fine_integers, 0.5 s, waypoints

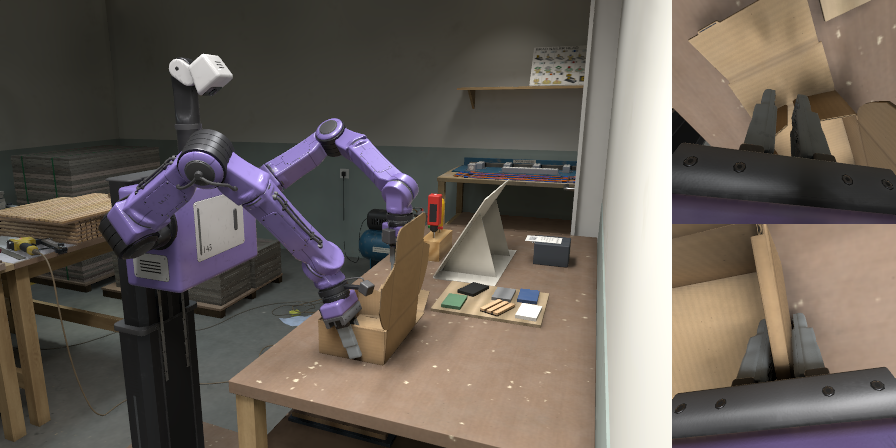R 535 -81 24, 37 1 -93, 1 -100 -1, 20. L 534 214 118, 1 -2 -100, 82 -57 2, 19. Base. Camera 972 -1110 574, -41 88 -23, 91 42 -1
53547,-8127,2392,-30760,-141,-5969,2019,53407,21422,11828,27591,14540,48,1945,0,0,0

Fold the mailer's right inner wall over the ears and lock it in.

54108,-8314,1428,-30725,-91,-6467,2019,55054,32113,8828,31005,713,65,836,-76,0,-5
